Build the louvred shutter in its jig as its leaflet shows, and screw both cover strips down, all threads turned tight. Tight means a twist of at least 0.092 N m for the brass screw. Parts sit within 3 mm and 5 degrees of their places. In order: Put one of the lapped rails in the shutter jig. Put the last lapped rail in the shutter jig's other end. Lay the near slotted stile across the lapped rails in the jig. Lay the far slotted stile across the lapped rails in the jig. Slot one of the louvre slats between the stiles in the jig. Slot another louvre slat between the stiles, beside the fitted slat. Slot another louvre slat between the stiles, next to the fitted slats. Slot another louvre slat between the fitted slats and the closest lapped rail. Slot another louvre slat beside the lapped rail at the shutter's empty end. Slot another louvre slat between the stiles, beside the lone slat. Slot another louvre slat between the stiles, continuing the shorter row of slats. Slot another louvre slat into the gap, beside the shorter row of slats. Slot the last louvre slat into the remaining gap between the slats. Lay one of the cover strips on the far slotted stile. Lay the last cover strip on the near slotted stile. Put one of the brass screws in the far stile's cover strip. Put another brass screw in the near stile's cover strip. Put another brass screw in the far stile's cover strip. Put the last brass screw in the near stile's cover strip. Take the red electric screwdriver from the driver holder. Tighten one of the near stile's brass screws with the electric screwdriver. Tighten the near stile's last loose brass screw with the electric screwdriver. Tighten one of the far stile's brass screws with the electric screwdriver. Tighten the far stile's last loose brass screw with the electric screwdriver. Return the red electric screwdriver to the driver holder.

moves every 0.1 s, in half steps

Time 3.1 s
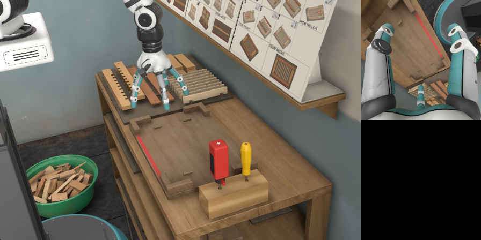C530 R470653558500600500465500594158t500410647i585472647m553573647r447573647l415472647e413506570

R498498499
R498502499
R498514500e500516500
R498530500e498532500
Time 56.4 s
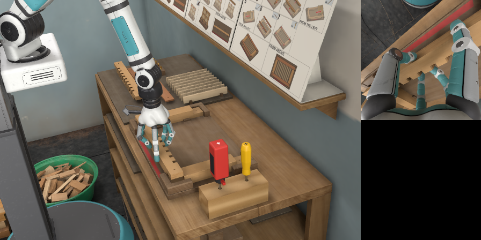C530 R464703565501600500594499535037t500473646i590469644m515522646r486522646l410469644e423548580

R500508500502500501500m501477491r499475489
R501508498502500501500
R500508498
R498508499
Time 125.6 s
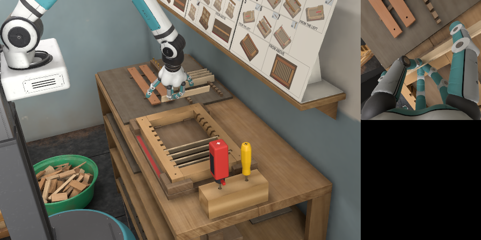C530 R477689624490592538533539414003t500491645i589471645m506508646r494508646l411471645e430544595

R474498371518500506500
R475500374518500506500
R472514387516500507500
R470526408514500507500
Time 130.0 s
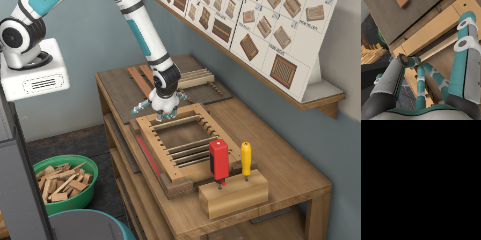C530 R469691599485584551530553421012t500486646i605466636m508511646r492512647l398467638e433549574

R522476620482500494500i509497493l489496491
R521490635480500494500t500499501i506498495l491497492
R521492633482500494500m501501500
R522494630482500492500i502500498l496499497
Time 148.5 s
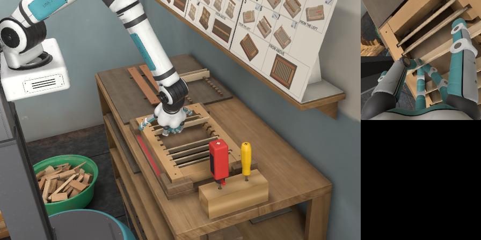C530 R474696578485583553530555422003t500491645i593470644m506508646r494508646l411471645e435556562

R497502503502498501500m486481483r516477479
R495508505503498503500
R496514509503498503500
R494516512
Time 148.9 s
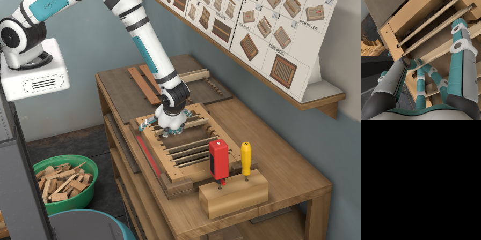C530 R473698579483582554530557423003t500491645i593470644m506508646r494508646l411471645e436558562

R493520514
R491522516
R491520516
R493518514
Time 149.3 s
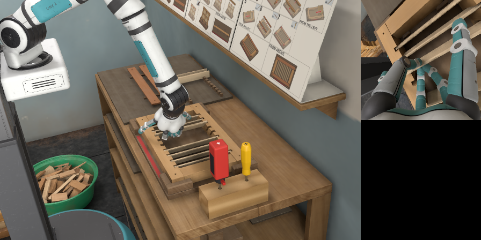C530 R472703582483582554530557423003t500491645i593470644m506508646r494508646l411471645e438561563

R494514510
R495508505
hold
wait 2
Rt500515491m493490493r509488491
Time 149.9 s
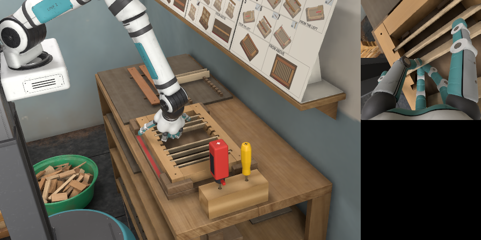C530 R472705583483582554530557423003t500491645i593470644m506508646r494508646l411471645e439562564

Rt500501500m500499500r500499500
Rt500499500m500501500r500501500
Rm500501499
Rt500500499m500500499r500500499
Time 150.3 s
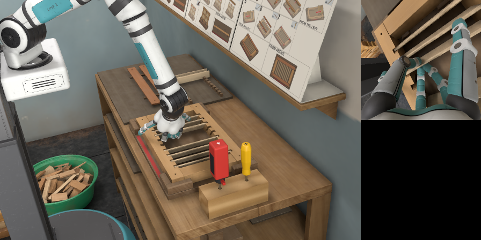C530 R472705583483582554530557423007t500489647i593470644m507510647r493509647l411471645e439562564

Rt500500499m500500499r500500499
Rt500498499m501501499r499501499
hold
Rm500501500
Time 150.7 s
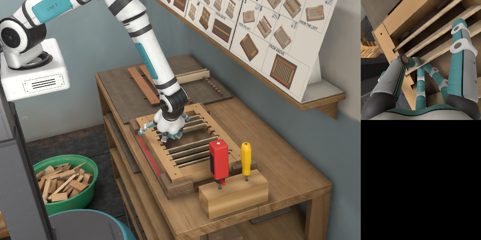C530 R472705583483582554530557423010t500487646i593470644m508511646r492510646l411471645e439562564

Ri505498497r499501500l493498496
R500492498i508497495m500501501l490497495
R502482491i508497495l490497495
R507458484t500499501i508498494l490497493
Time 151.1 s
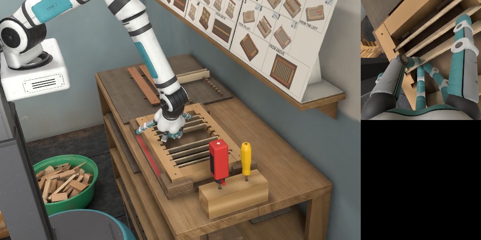C530 R472703583483582554530557423012t500487645i600467640m508512646r492511646l402468641e438561563

R510426479i507498495r500501500l491497493
R509422512496500499500t500499501m501500500r500501501l492497493
R509448572489500496500i506498495l491497493
R507476619486500495500i504499497l493498494
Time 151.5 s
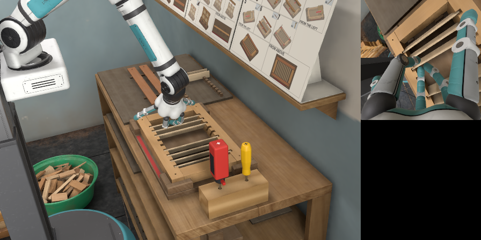C530 R474690587484584551530554421013t500486646i605466636m509512646r491512647l392465633e433551569

R505490634485500495500i504499497
R505494634485500495500i504499497
R504496633486500495500i504499497l497499497
R504496633486500493500i504499496l496498496
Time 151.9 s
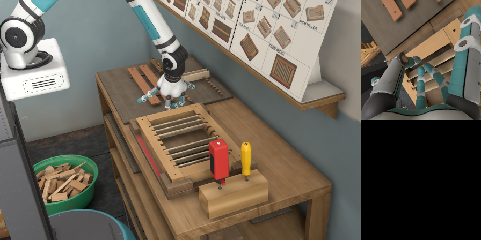C530 R476689615487590541532543416014t500485647i609465633m509512646r492512647l391465633e432545589

R504496633486500493500i504499496
R504496633486500493500
R506496630486500495500i502499498
R506494632486502495500
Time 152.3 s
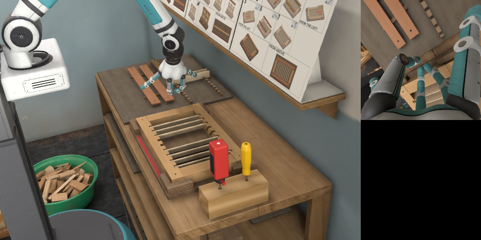C530 R477689643490595531534532411014t500485647i609465633m509512646r492512647l389463630e429545607

R506496632486502495500
R506496632486500493500i504499496
R506496630486500493500
R506496630488500493500
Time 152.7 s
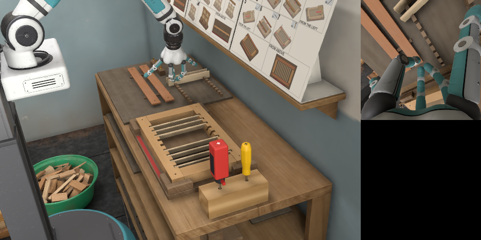C530 R479689671495598520535520408014t500485647i609465633m509512646r492512647l388463630e425550625

R504498631488500494500
R505512620488500494500
R505534600489502496500
R501546567493502497500
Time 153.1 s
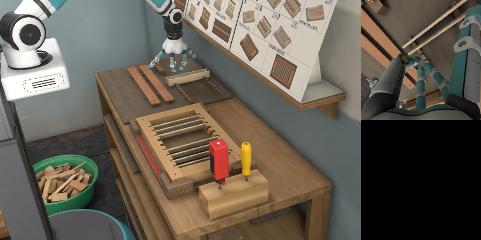C530 R480692697498599510535510407013t500485647i609465633m509512646r492512647l388463630e424562640

R501542533
R500526508
R500510498501500498500
hold
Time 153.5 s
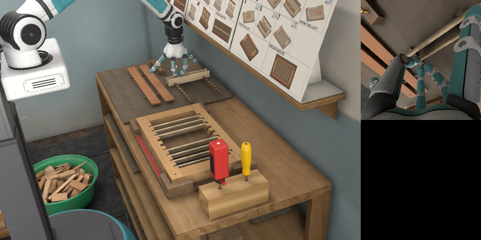C530 R481699701499600509535509407013t500485647i609465633m509512646r492512647l388463630e425569644

hold
hold
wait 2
R501496494
hold
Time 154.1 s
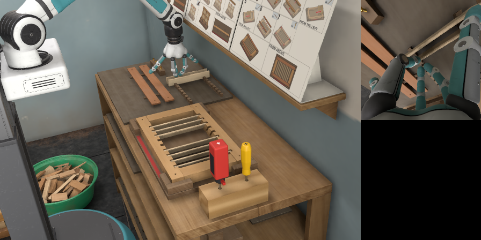C530 R481699701499600509535509407013t500485647i609465633m509512646r492512647l388463630e425568643

hold
hold
R500506498
R500516498
R500526498
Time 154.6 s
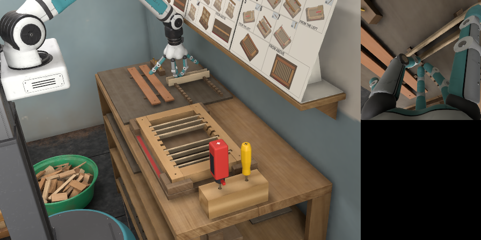C530 R481700701499600509535509407013t500485647i609465633m509512646r492512647l388463630e425570644

R500528500
R498522499
R498512499
hold
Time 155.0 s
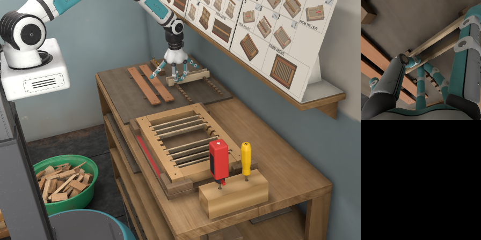C530 R481705701499600509535509407013t500485647i609465633m509512646r492512647l388463630e426573645

R500500498
hold
hold
Rt500502500m499499500r501498500l499500499
Rt500505500m497497500r503495500
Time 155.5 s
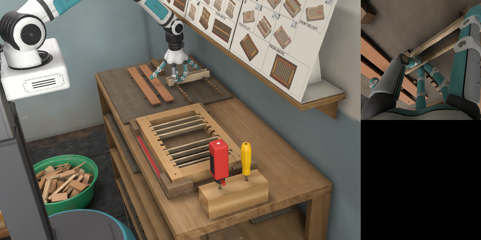C530 R481706701499600509535509407012t500486647i609465633m509511646r492512647l389464631e426574645

hold
Rt500505500m497496500r504495499
Rt500500499m497496500r501499499
Rt500506496m497496497r504494496
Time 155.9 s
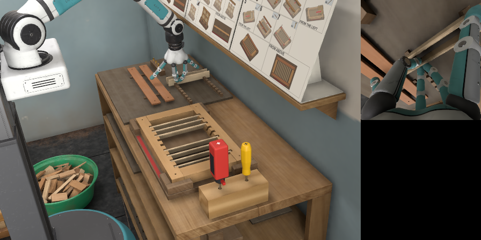C530 R481706701499600509535509407007t500488647i609465633m507509648r493509648l390464631e426573645

Rt500517488i501499499m491488490r510486489l501500500
Rt500527480i498500502m486481482r516479482l503501503
R500496498t500529478i495501504m484479481r517477480l506502505
R500484498i494502505m485480482l505502504
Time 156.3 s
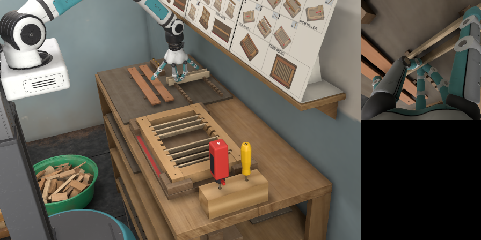C530 R481706701499600509535509407003t500491645i606465635m506508646r494508647l395466636e426574645

R499468496t500527479i494502505l505502504
R498444492i495502504r516477480l505502504
R498428482502500501500l505502503
R498436445505500503500l502501502
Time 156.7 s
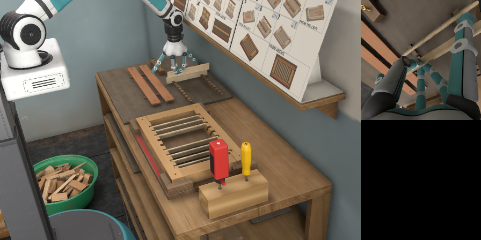C530 R481694699499599510535510407003t500491645i601467639m506508646r494508647l401468640e424566642

R498456404509500504500
R499476379511500504500l503501502
R497490371513500503500i499500500l503501502
R496498369514500505500
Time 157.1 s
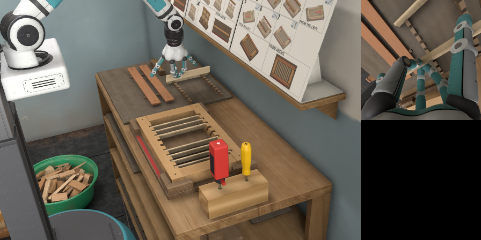C530 R480690674496598519534519408003t500491645i599468640m506508646r494508647l403469642e425552628

R496498367512500506500
R498498367511500504500i496501502
R496496369511500504500i494502503
R496496369512500506500
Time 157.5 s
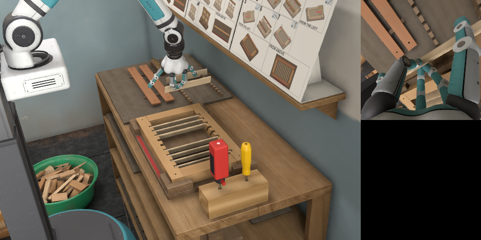C530 R480689646493596528533528410003t500491645i595469642m506508646r494508647l403469642e428546612

R496498369514500505500t500526480i495502503
R498498369513498503500i495502503r515476479
R498498369511498504500
R496498369512500506500
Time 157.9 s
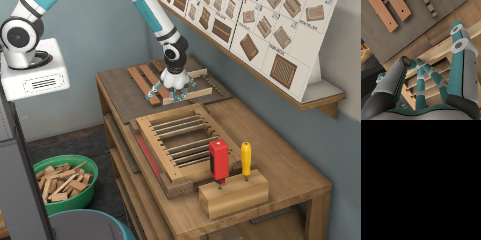C530 R480689619490592537533538414003t500491645i590471645m506508646r494507647l403469642e431545595

R496498369512500506500
R498498369511500504500
R496498369511500504500
R496498369511500504500
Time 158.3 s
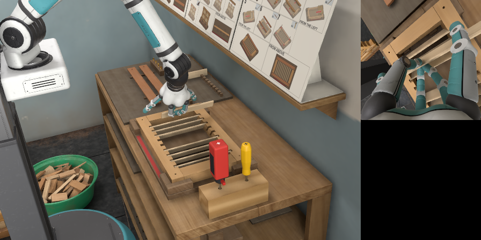C530 R479689591488588546531547417003t500491645i589471645m506508646r494507647l403469642e432547576

R495502374511500504500
R494514386511500504500
R490526406511500504500
R490532449507500503500
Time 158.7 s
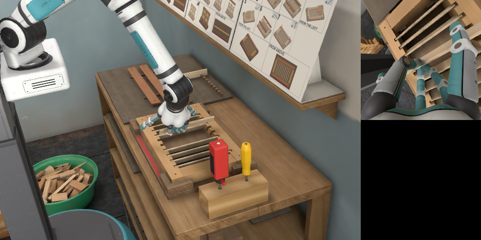C530 R478693569486583553530555422003t500491645i589471645m506508646r494507647l403469642e433555560

R489530490
R492516508
hold
R499498502500500500500
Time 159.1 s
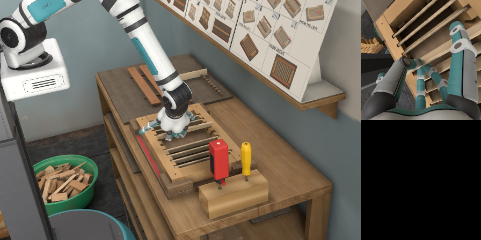C530 R477696569485583553530555422003t500491645i589471645m506508646r494507647l403469642e435558558

hold
hold
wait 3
R497498503
hold
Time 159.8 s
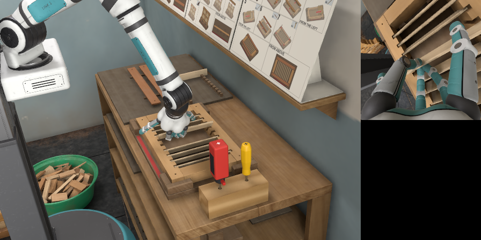C530 R477696570485583553530555422003t500491645i589471645m506508646r494507647l403469642e435558558

hold
hold
R499502502500498500500
R497506505500496502500t500526481m486479482r516475478
R497506505
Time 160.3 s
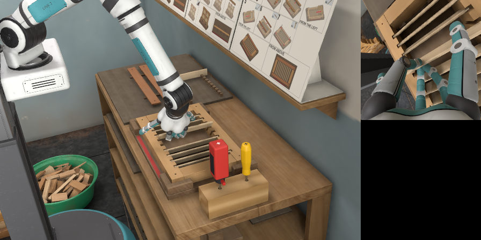C530 R477697570484583553530556423003t500491645i589471645m506508646r494507647l403469642e435559559

R499506502502498500500
R496510507
R493518512
R491522516
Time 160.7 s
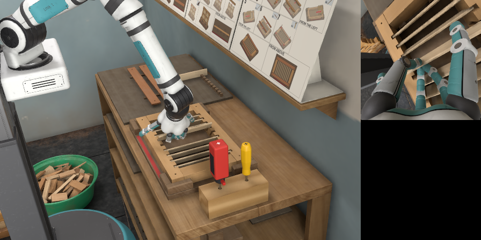C530 R476699572483583554531556423003t500491646i589471645m506508646r494507646l403469642e437561559

R493522516
R493518516
R493516514
R494512510
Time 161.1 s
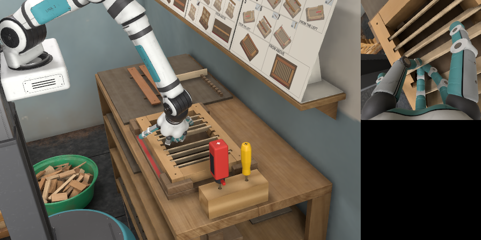C530 R475704575483583554531556423003t500491646i589471645m506508646r494507647l403469642e438564560

R496508507
hold
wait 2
R498498500t500514491m493489492r508486490
Rt500501500m500499500r500499500
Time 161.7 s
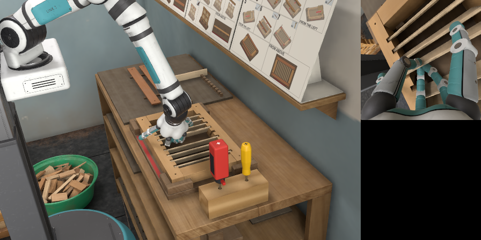C530 R475705576483583554531556423003t500491646i589471645m506508646r494507647l403469642e439564560

Rt500499500m500501500r500501500
hold
Rt500500499m500500499r500500499
Rt500500499m500500499
Rt500498499m501501499r499501499
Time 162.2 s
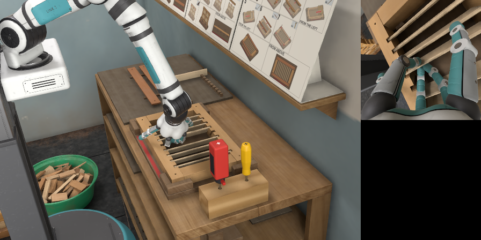C530 R475705576483583554531556423008t500488646i589471645m507510646r493510647l403469642e439564560

Rt500497499
hold
Rt500499500i509497495r499502500l494498496
R499492496t500500501i513496492m501501500l491497494
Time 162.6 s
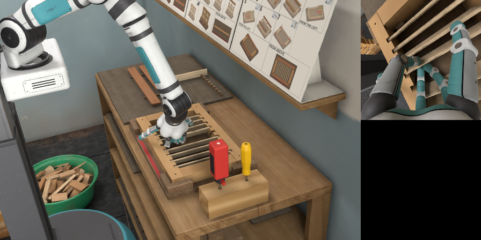C530 R475705576483583554531556423012t500486645i593470644m508511646r492511646l400468640e439564560

R502482489t500500501i513496492l490496492
R505458485i510496493l495498496
R508426482i508497494m500500501l493498494
R509422514496500499500i508497494m500500501l493498494
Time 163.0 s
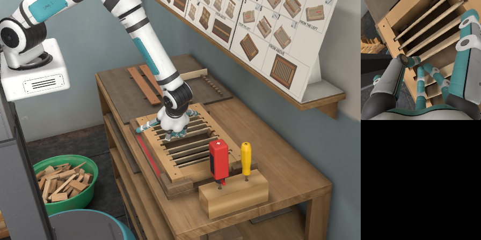C530 R476694573484583554531556423013t500486646i606465635m509512646r491512647l394466635e436559560

R505448573491500498500i507498494l493498494
R501476619487500497500t500499500l494498494
R498490634486500495500i503499497l496499496
R498494634486500495500l497499497
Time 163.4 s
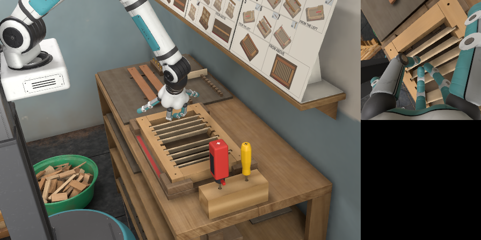C530 R477690597486588546532547418014t500485646i612464630m509512647r491512647l390465632e433549575

R498494632486500495500l496499496
R500494631488500494500l496499496
R498496632488500494500l496499496
R500496631488502494500
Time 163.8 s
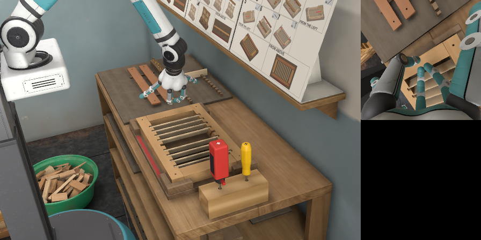C530 R477689625489593536534538414014t500485646i612463629m509512647r491512647l389465631e431545594

R500496631488502494500
R500496631488500494500
R500496631488500494500
R500496631489502496500
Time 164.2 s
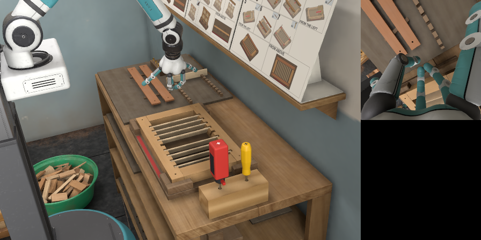C530 R478689653493596527534528410014t500485646i612463629m509512647r491512647l389464631e428546612

R500496631487502497500
R500496631486500495500
R499496630488500494500
R499496630488500494500
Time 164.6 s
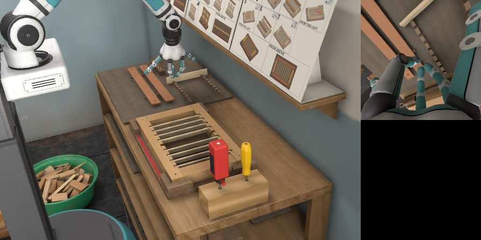C530 R478689681495598517535518408014t500485646i612463629m509512647r491512647l389464631e424551628

R499496630488502494500
R501510619489502496500
R500534598491500496500
R499548568495500497500
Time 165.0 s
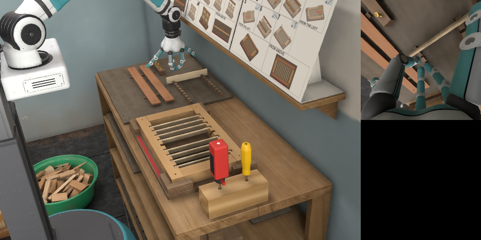C530 R478694705498600509535509407014t500485646i612463629m509512647r491512647l389464631e422564643

R499542533
R499526506
hold
hold
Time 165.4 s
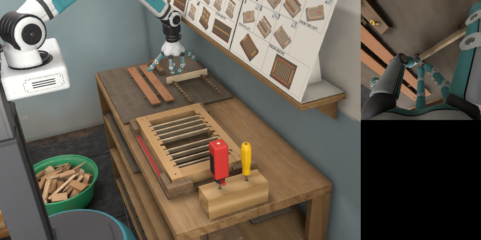C530 R478699708499600509535509407014t500485646i612463629m509512647r491512647l389464631e423571647

R500498498
hold
R500502498
R500510498
